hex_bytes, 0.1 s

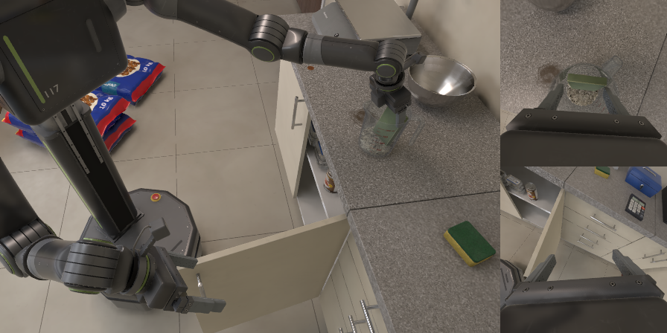R -86 640 233, 69 71 14, 51 -35 -78, 110. L 387 676 722, 34 93 14, 38 0 -92, 76. Camera 1175, 0 79 62, 100 0 0

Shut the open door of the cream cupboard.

8008008008008008000008008008008008008004E3
